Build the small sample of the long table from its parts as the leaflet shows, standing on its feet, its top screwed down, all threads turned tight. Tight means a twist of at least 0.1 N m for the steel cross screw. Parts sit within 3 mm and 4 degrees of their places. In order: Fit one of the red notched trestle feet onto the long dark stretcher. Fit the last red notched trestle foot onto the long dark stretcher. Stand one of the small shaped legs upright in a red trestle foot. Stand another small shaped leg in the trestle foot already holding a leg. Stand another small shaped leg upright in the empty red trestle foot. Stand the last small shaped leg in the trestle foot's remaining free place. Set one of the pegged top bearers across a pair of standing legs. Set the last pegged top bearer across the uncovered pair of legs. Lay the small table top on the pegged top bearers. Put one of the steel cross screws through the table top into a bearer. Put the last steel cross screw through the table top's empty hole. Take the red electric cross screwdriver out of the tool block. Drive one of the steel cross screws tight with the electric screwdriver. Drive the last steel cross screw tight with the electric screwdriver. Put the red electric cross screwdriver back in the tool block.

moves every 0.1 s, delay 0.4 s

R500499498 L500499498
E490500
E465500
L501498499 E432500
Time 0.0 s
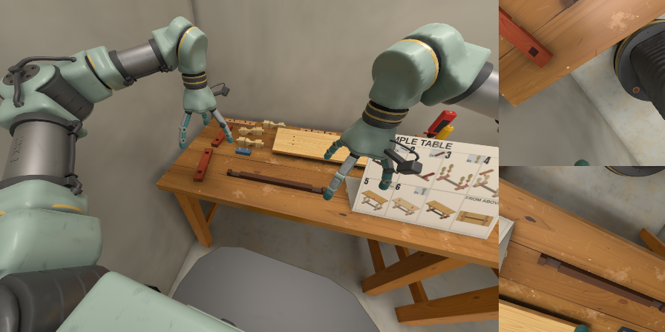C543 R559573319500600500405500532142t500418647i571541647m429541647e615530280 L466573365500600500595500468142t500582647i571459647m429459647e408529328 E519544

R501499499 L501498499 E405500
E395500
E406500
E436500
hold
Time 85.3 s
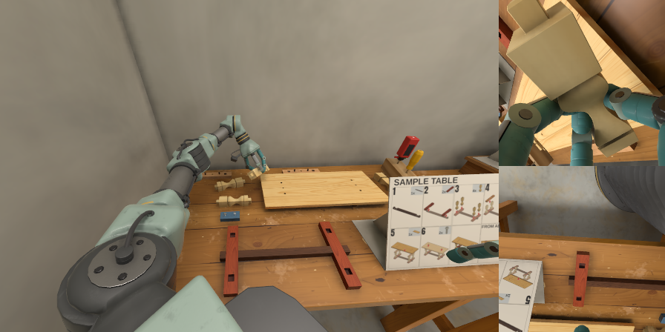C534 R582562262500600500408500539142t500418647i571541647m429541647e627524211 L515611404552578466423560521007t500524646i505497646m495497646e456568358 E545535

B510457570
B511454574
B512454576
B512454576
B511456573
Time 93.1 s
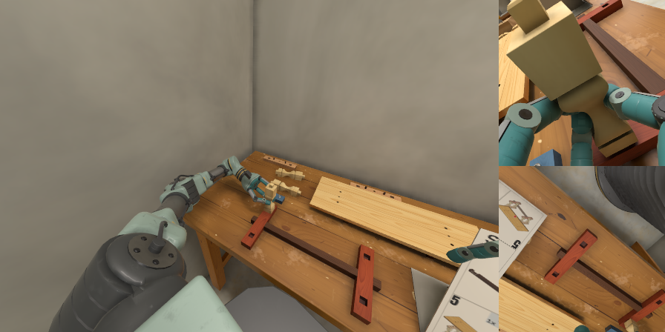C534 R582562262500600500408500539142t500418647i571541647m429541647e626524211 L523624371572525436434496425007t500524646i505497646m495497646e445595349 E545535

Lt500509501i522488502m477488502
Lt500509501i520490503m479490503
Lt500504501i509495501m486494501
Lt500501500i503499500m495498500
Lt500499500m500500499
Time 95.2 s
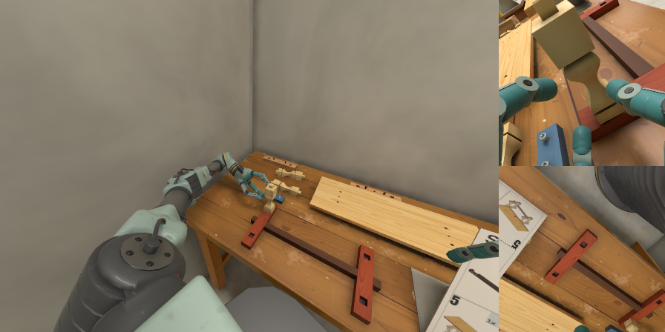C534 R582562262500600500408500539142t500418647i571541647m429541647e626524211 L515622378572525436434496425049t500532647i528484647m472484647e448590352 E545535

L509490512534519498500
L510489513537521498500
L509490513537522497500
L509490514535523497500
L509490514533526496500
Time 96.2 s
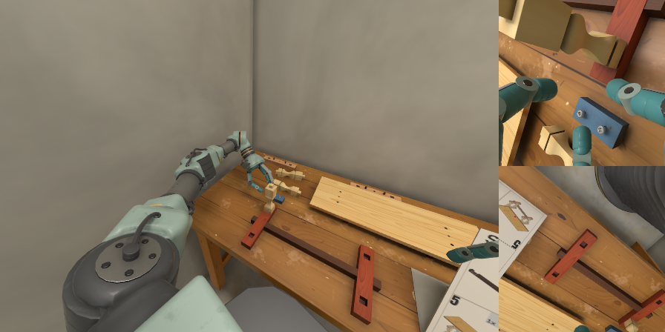C534 R582562262500600500408500539142t500418647i571541647m429541647e626524211 L521618389544570443411542483049t500532647i528484647m472484647e462573359 E545535

L512493510524535494500
L514494508522536494500
L516496506521538494500
L518497504519539494500
L519498502518539493500
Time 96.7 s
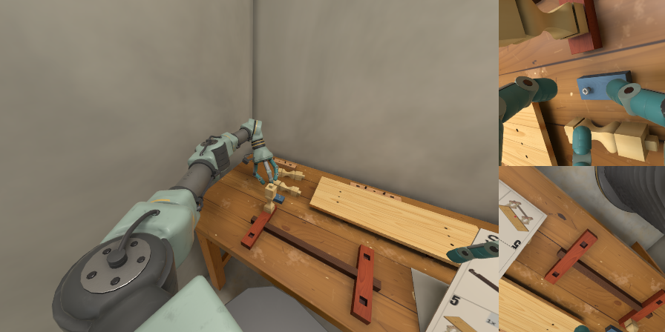C534 R582562262500600500408500539142t500418647i571541647m429541647e626524211 L524617394527584453418546534049t500532647i528484647m472484647e473564359 E545535

L520498502517539493500
L520498502517539493500
L520498502516539494500
L520499501516540494500
L519499501515540494500
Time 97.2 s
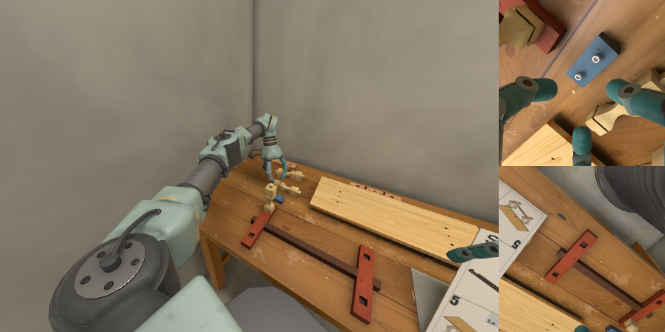C534 R582562262500600500408500539142t500418647i571541647m429541647e626524211 L530616397514593466454536581049t500532647i528484647m472484647e482560358 E545535

L519499502514540493500
L519499502514540493500
L519499502514539494500
L518502502513537494500
L513510501510528496500
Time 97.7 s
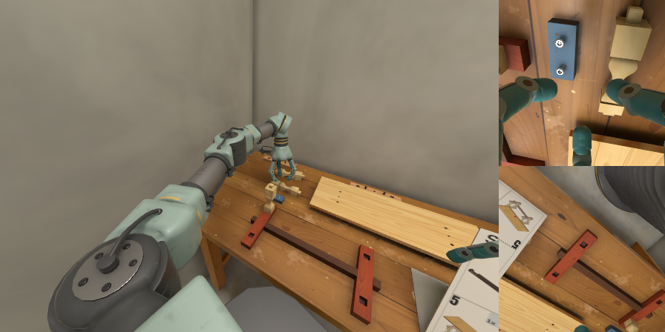C534 R582562262500600500408500539142t500418647i571541647m429541647e626524211 L539617400507598483514516598049t500532647i528484647m472484647e486558358 E545535

L507518500506518497500
L503516499
hold
hold
hold
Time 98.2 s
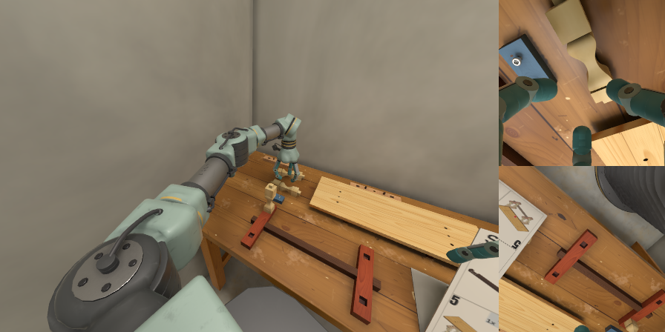C534 R582562262500600500408500539142t500418647i571541647m429541647e626524212 L545620401508599493552502586049t500532647i528484647m472484647e487559357 E545535

L499499498
hold
L499503498
L499510497e504513497
L498519497501500500500e504518498
L498528497e506522497
L498531498e507519496
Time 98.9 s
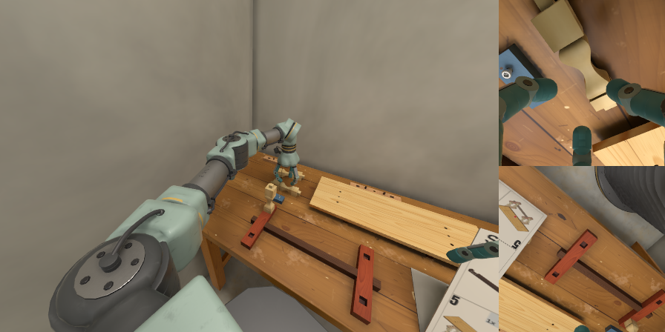C534 R582562262500600500408500539142t500418647i571541647m429541647e626524211 L545622401509599494554500584049t500532647i528484647m472484647e487561357 E545535

L499531498
L499526498
L499518498
L499511498
hold
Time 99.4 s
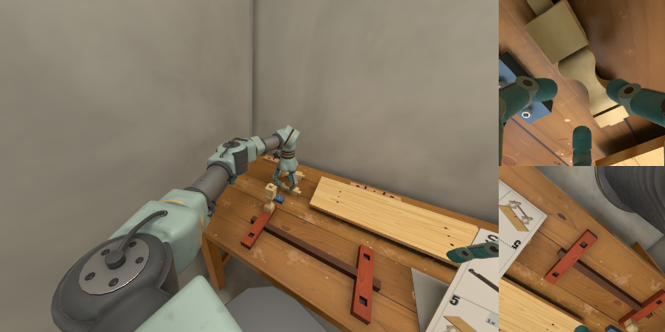C534 R582562262500600500408500539142t500418647i571541647m429541647e626524211 L545632401509599494554500584049t500532647i528484647m472484647e488568356 E545535

hold
hold
Lt500495500i495502500m505503500
hold
Lt500495500i495502500m505503500
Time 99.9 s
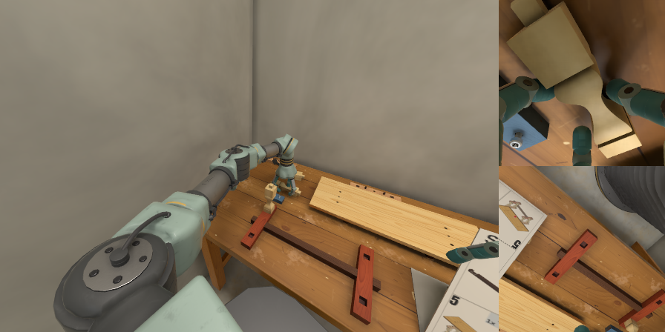C534 R582562262500600500408500539142t500418647i571541647m429541647e626524211 L545639401509599494554500584049t500532647i528484647m472484647e488571356 E545535

Lt500495500i496503500m505503500
Lt500495500i496503500m505503500
Lt500499500i496503500m505503500
Li495503500m505503500
Li495503500m505503500
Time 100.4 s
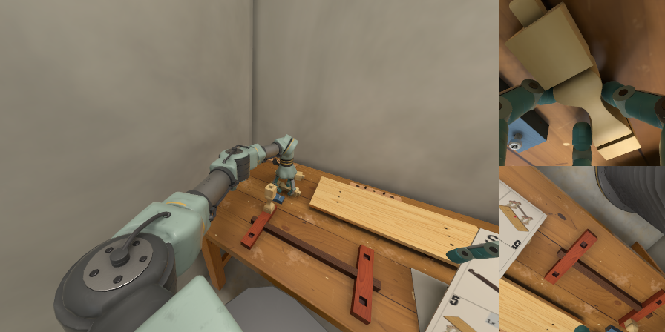C534 R582562262500600500408500539142t500418647i571541647m429541647e626524211 L545639401509599495554500584036t500526647i523487647m478487647e488571356 E545535

Li495503500m505503500
Li495504499m505503499
Li495504499m505504499
Li495504500m505503500
Li496503500m504503500
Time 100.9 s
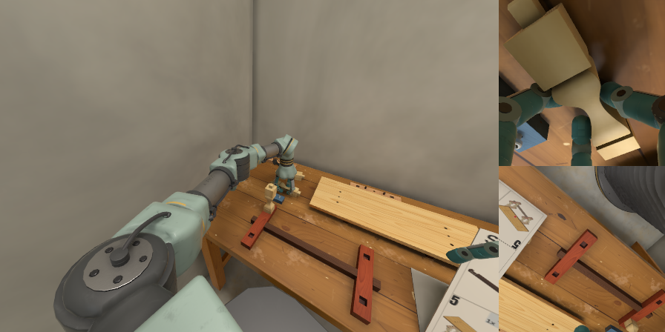C534 R582562262500600500408500539142t500418647i571541647m429541647e626524211 L545639401509599495554500584025t500526647i516490647m485491647e488571356 E545535

Li496503500m504503500
Li495504499m505503499
Li495504500m505503500
Li495504500m504503500
Lt500494498i494504496m505504496
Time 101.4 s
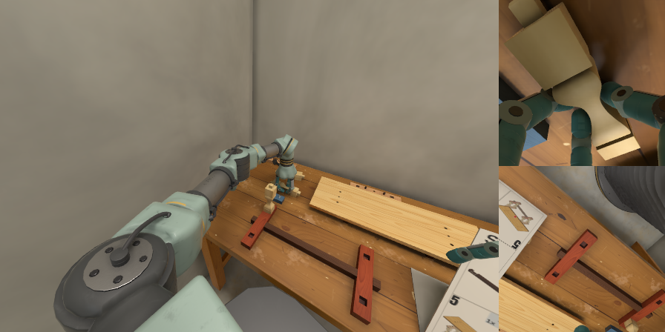C534 R582562262500600500408500539142t500418647i571541647m429541647e626524211 L545639401509599495554500584017t500526647i510493647m491494647e488571356 E545535

Lt500483493i482511486m517511486
Lt500474487i473516475m527516475
L499496498t500473486i471517473m530517473
L499492498t500473486
L499484498
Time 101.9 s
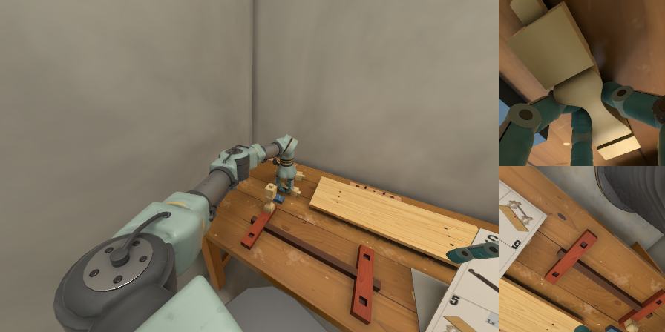C534 R582562262500600500408500539142t500418647i571541647m429541647e626524211 L545639401509599495554500584009t500524647i505497646m495497646e488571356 E545535

L499474498
L499466498
L499462498
L499465498
L499472498
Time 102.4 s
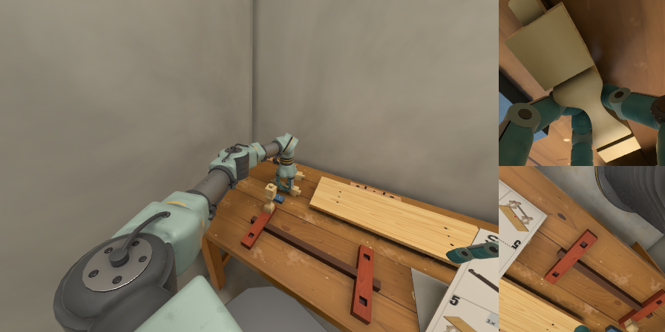C534 R582562262500600500408500539142t500418647i571541647m429541647e626524211 L545634401509599495554500584007t500523646i505497645m495497645e487569356 E545535

L500481498
hold
hold
hold
L499498498i471516474
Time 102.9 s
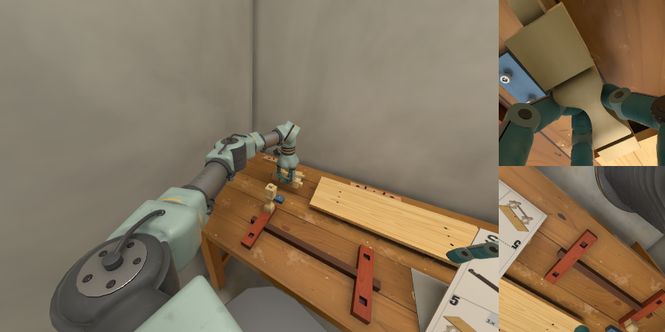C534 R582562262500600500408500539142t500418647i571541647m429541647e626524212 L545623401509599495554500584007t500523646i505497645m495497645e486562358 E545535

Lm529516474
L499496498
L499488498
L500480498
L500480498
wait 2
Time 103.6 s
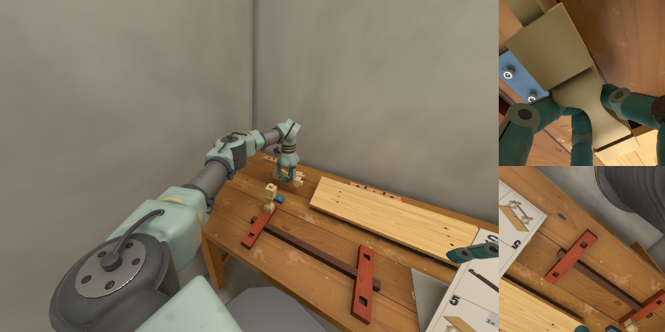C534 R582562262500600500408500539142t500418647i571541647m429541647e626524211 L545622401509599494554500584007t500523646i505497645m495497645e486561358 E545535

hold
hold
L499498498 B500500501
B496499511
B489498528
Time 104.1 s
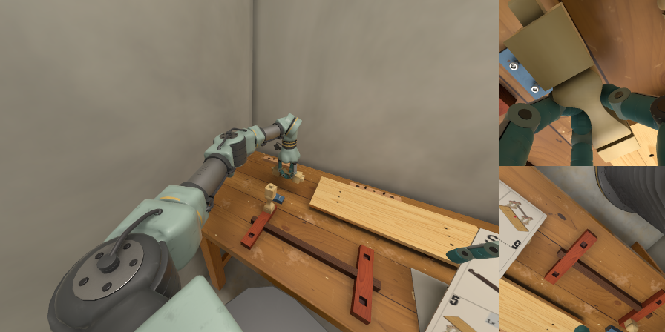C534 R582562262500600500408500539142t500418647i571541647m429541647e626524211 L545617401509599494554500584007t500523646i505497645m495497645e486558358 E545535

B483497545
B480497554
B480497555
B483497546
B489498529
hold
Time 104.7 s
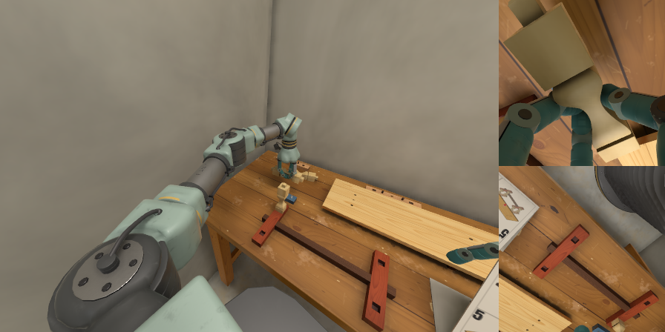C534 R582562262500600500408500539142t500418647i571541647m429541647e626524209 L545617401509599495554500584007t500523646i505497645m495497645e489558359 E545535

hold
hold
Li471515473
hold
hold
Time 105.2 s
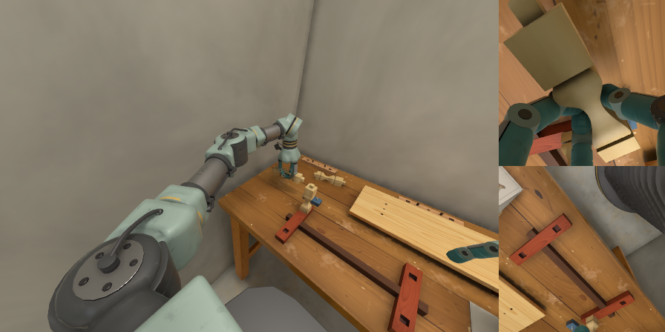C534 R583563263500600500408500539142t500418647i571541647m429541647e626524212 L546617401509599494554500584007t500523646i505497645m495497645e487559358 E545535

hold
hold
hold
hold
hold
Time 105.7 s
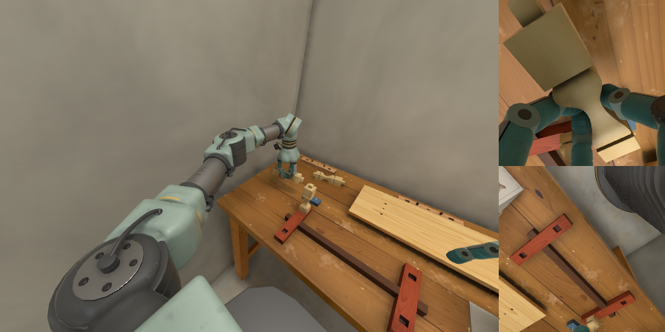C534 R582562262500600500408500539142t500418647i571541647m429541647e626524212 L545617401509599495554500584007t500523646i505497645m495497645e486558358 E545535

hold
L499498496499497500500
L499497494496494500500
L498497489492487501500
L497496485488481501500
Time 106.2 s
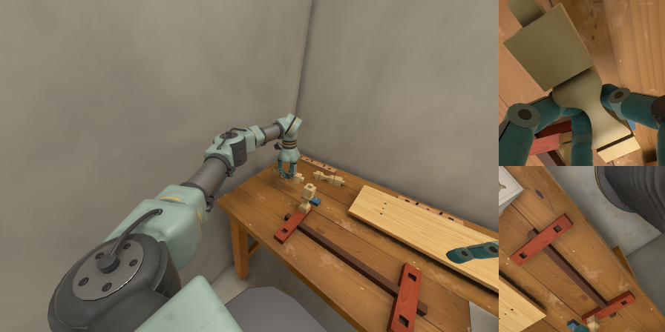C534 R582562262500600500408500539142t500418647i571541647m429541647e626524211 L545617401509599494554500584007t500523646i505497645m495497645e486558358 E545535

L495495480484474501500
L494495477481469501500
L493495475479466502500
L493495474478465502500
L493495473477465502500
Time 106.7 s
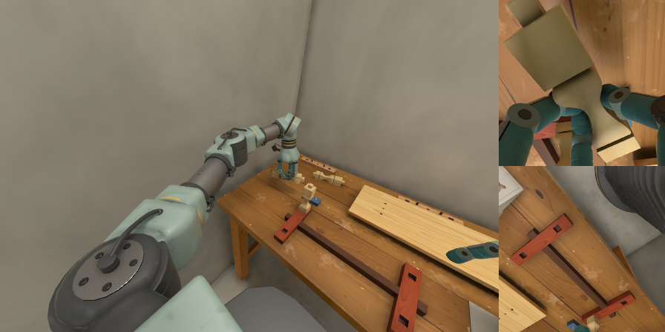C534 R582562262500600500408500539142t500418647i571541647m429541647e626524211 L544616396511598483533513593007t500523646i505497645m495497645e486559358 E545535

L493495473477464502500
L493495473477464502500
L493495473478464502500
L492495473478465502500
L492495473477465503500i470515473
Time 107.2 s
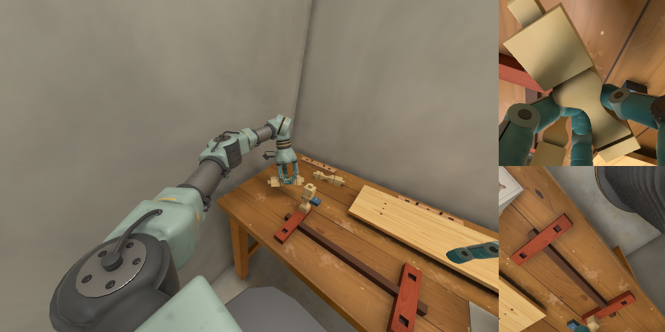C534 R582562262500600500408500539142t500418647i571541647m429541647e626524211 L542615386522590461486542590007t500523646i505497645m495497645e479563359 E545535

L493495474476467504500
L494495474474469507500
L494495474471473510500
L495496474469477513500
L495496474466480514500
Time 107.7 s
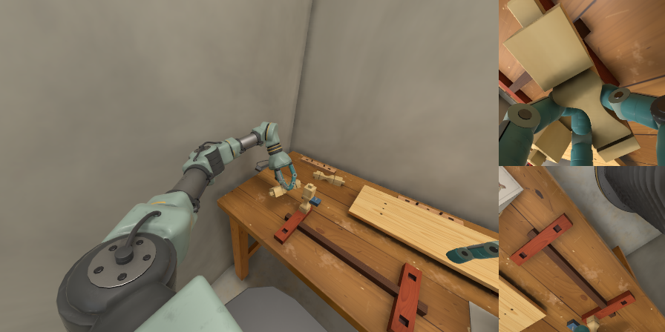C534 R582562262500600500408500539142t500418647i571541647m429541647e626524211 L540614376539578451451562561007t500523646i505497645m495497645e464572359 E545535

L496496474465482515500
L496496474465483515500e501521494
L496496474465484516500
L495497474465484516500
L495497474465484516500m529515474
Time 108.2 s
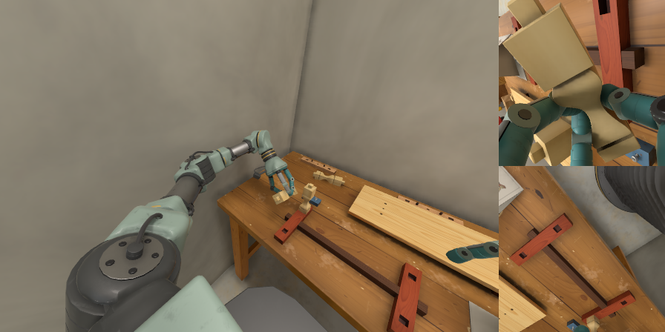C534 R582562262500600500408500539142t500418647i571541647m429541647e626524211 L538612366546561436427567511007t500523646i505497645m495497645e458579357 E545535

L494497474465483515500
L494497473464483515500
L494497473464483516500
L495498474465484515500
L495505477470486513500t500475487
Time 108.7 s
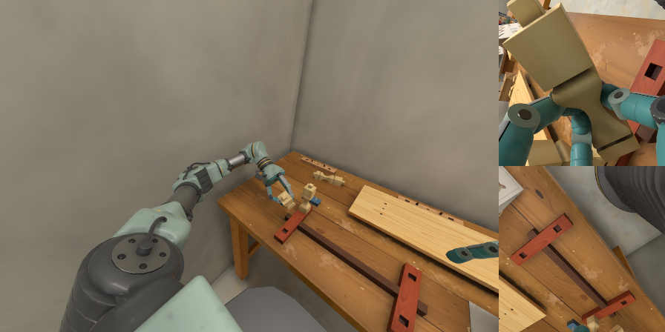C534 R582562262500600500408500539142t500418647i571541647m429541647e626524211 L537611355553534422417540460007t500523646i505497645m495497645e454589353 E545535

L496513482476489510500
L498520488485493507500
L499522493
L500517496
hold
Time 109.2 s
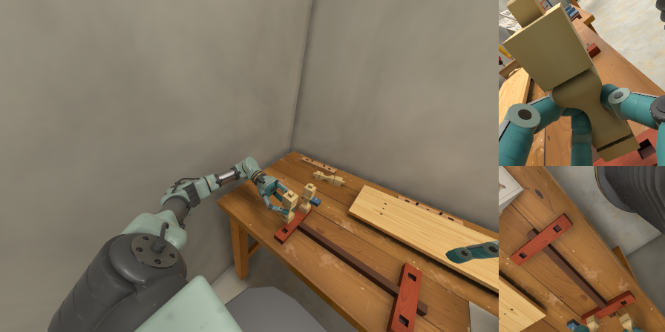C534 R582562262500600500408500539142t500418647i571541647m429541647e626524212 L535612346564512424424502435007t500523646i505497645m495497645e444599346 E545535

hold
hold
hold
L500501499501500500500
L501503500502499500500m529515475
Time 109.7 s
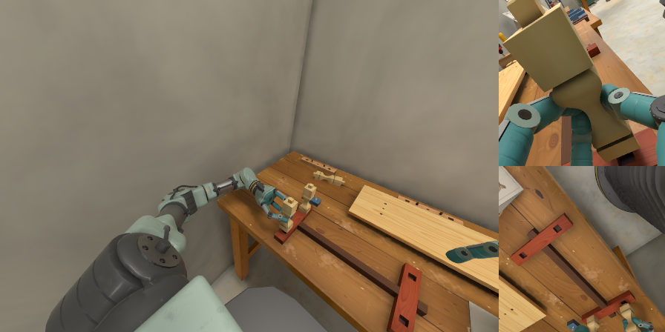C534 R582563262500600500408500539142t500418647i571541647m429541647e626524212 L535618345566510425425497434007t500523646i505497645m495497645e443603344 E545535

hold
hold
L500499499
hold
hold
L500500499
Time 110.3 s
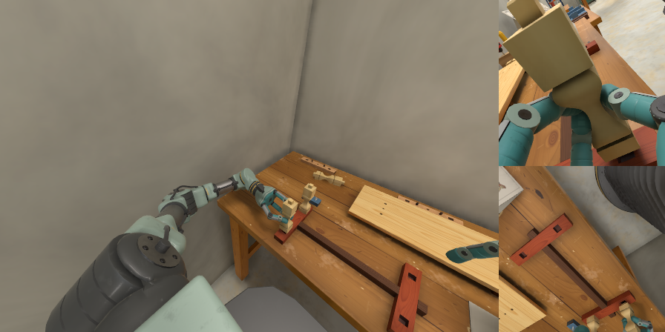C534 R582562262500600500408500539142t500418647i571541647m429541647e626524212 L536619346566511426425498433007t500523646i505497645m495497645e443603344 E545535

L500501499
L500502498
L500502498
L500503498
L500503498
L500503498
L500503499
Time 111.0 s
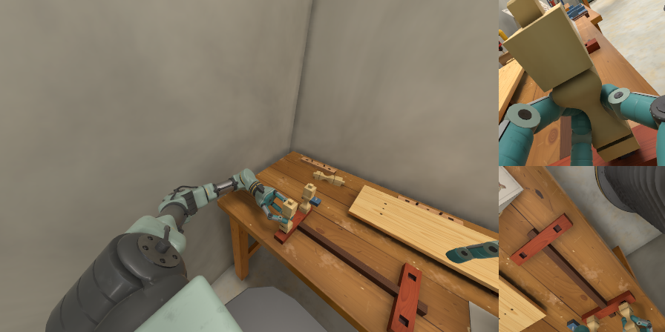C534 R582562262500600500408500539142t500418647i571541647m429541647e626524212 L536620346566511426426499433007t500523646i505497645m495497645e443603344 E545535

L500503499
L500503499
hold
hold
L499499498
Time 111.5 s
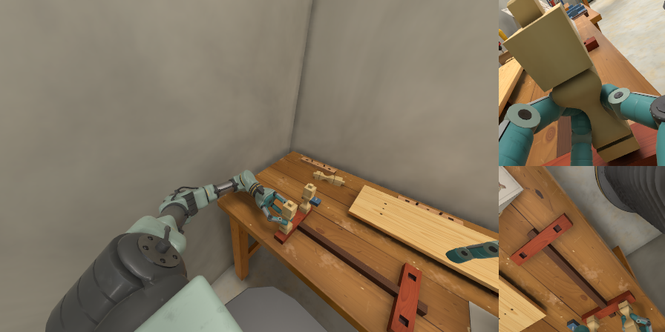C534 R582562262500600500408500539142t500418647i571541647m429541647e626524212 L536622346566511426426499433007t500523646i505497645m495497645e444604344 E545535

hold
hold
hold
L500499499
L500500499
L500502498
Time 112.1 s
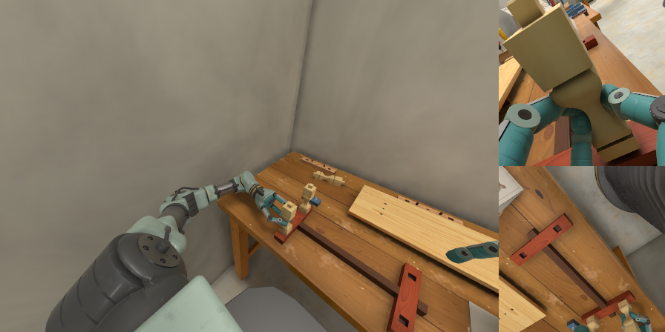C534 R582562262500600500408500539142t500418647i571541647m429541647e626524212 L535623346566511426426499433007t500523646i505497645m495497645e444604344 E545535

L500503498
L500504498
Lt500481491i476512481m523512483
Lt500493497i491504494m509504495
Lt500501500i501500500m499500500
Lt500502500i501499500m498499500
Lt500503500i502499500m497499500
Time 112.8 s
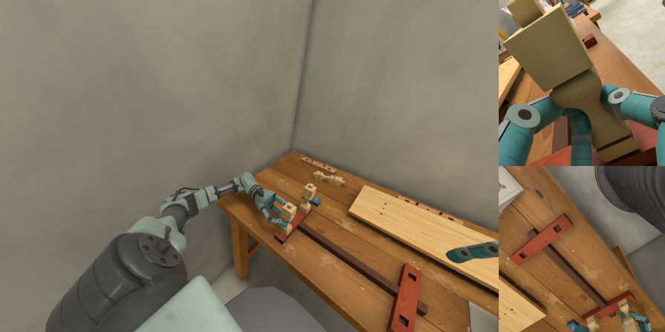C534 R582562262500600500408500539142t500418647i571541647m429541647e626524212 L536624346566511426426499433007t500523646i505496645m495497646e444605343 E545535

Lt500503499i503499499m496499499
Lt500512500i517491500m480490500
Lt500512500i519490500m474487499
Lt500507500i516491501m474487499
Lt500499501m481491499
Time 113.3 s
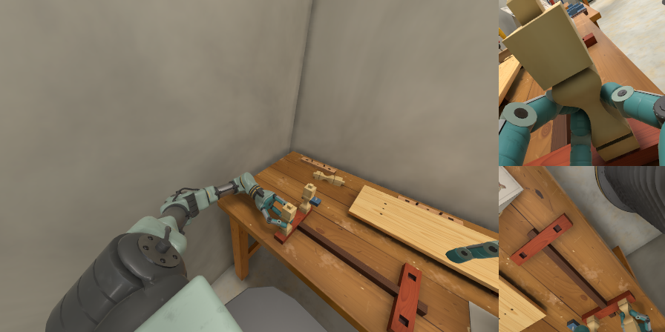C534 R582563262500600500408500539142t500418647i571541647m429541647e626524212 L536625346566511426426499433015t500527646i508494646m493494646e444605343 E545535

L500499499t500495500m498499501
Lt500495500m504502502
Li501500500m506503502
hold
hold
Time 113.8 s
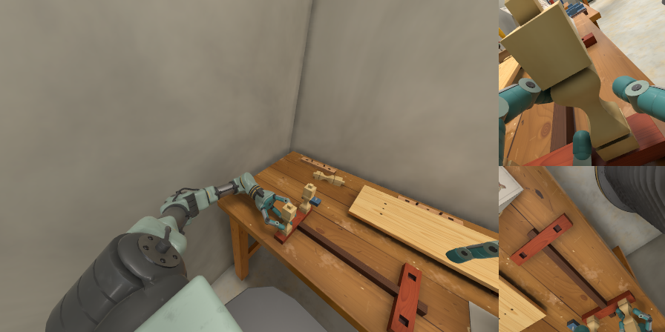C534 R582562262500600500408500539142t500418647i571541647m429541647e626524212 L536624346566511426426499433055t500536647i527484646m466481645e444605343 E545535

L498497500
L496496502
L491495508
L488494512
L485493515
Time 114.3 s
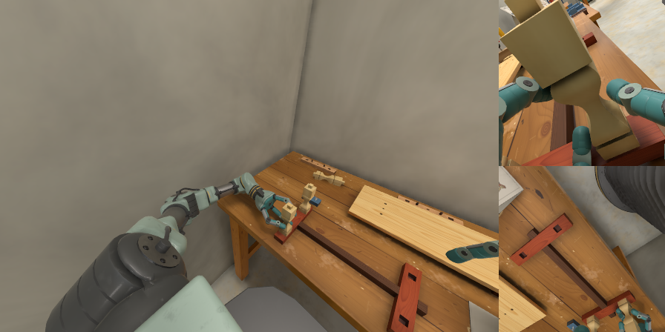C534 R582563262500600500408500539142t500418647i571541647m429541647e626524212 L535625346566511426426499433048t500532646i528484647m472484647e445605343 E545535

L485493515
L487494513
L491495509
L495496504
hold
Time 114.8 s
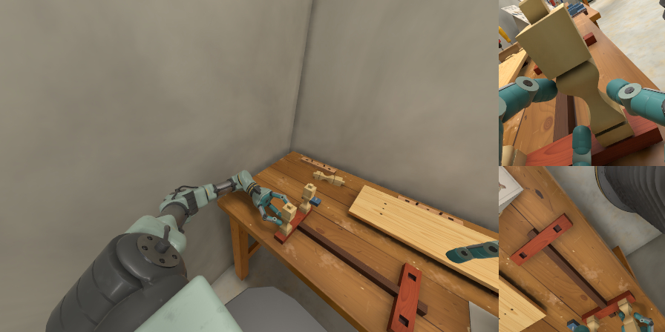C534 R582562262500600500408500539142t500418647i571541647m429541647e626524212 L531623351566511426426499433048t500532646i528484647m472484647e444602345 E545535

L499498499
hold
hold
L500491498
L500481498
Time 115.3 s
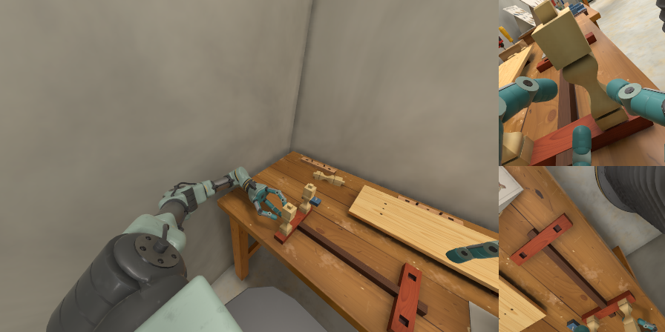C534 R582562262500600500408500539142t500418647i571541647m429541647e626524212 L529622354566511426426499433048t500532646i528484647m472484647e443600346 E545535

L500464499501501500500
L500450500502501499500
L501444504508504498500
L503447508514507497500
L505457515523512495500
L507467521530515494500
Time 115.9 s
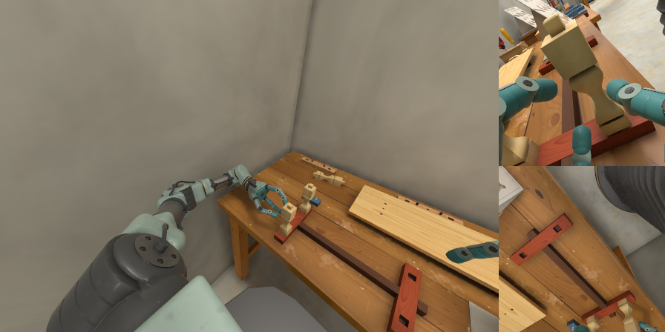C534 R582562262500600500408500539142t500418647i571541647m429541647e626524212 L529616354566512426425499434048t500532646i528484647m472484647e441597347 E545535

L508474524536517493500
L508477525538518493500
L507478525539519493500
L507478525539519493500
L507478525539520492500
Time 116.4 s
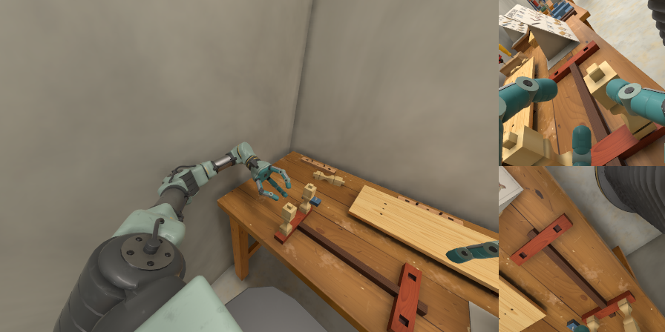C534 R582563262500600500408500539142t500418647i571541647m429541647e626524212 L530599359557528423418520447048t500532646i528484647m472484647e449583355 E545535

L507479525539520492500
L508479524537522492500
L508480524535524491500
L508480525531528491500
L507480525528531490500
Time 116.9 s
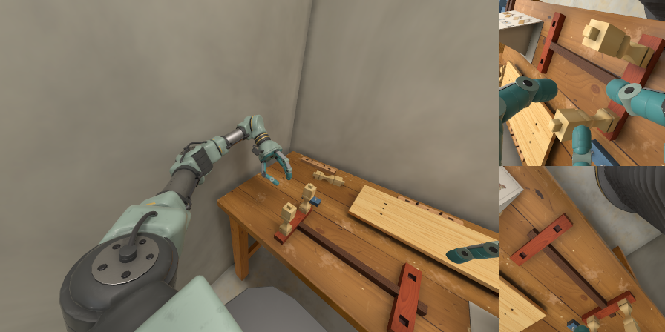C534 R582562262500600500408500539142t500418647i571541647m429541647e626524211 L533591372542565436413549493048t500532646i528484647m472484647e459566360 E545535

L507481525526534490500
L507481524525535491500
L507481524524536491500
L507480523524536491500
L507481524524536491500
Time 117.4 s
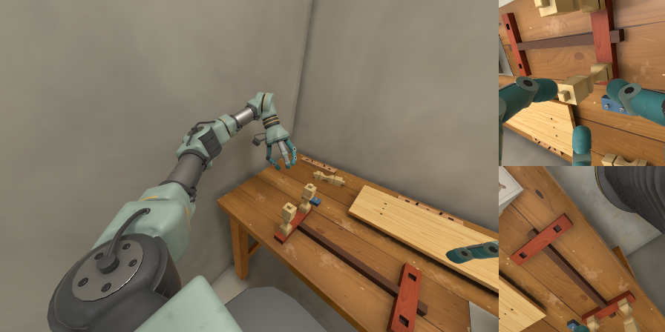C534 R582562262500600500408500539142t500418647i571541647m429541647e626524212 L535585382532583453426552541048t500532646i528484647m472484647e469551360 E545535

L507481523524536491500
L506483522522534492500
L505485519520530493500
L503488514516523494500
L502491509511516496500
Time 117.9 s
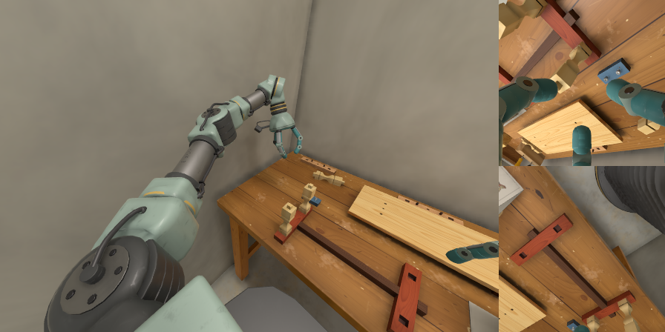C534 R582562262500600500408500539142t500418647i571541647m429541647e626524212 L538578394524593471469536588048t500532646i528484647m472484647e481539357 E545535

L500495504506509498500
L500497500503505499500
hold
hold
hold
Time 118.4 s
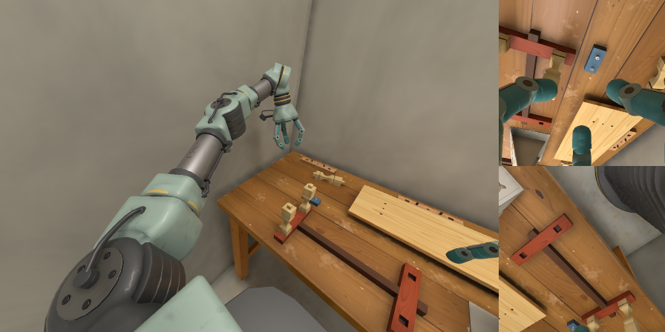C534 R582562262500600500408500539142t500418647i571541647m429541647e626524212 L540574400523596482500518598048t500532646i528484647m472484647e485534355 E545535

hold
hold
hold
L498499496
hold
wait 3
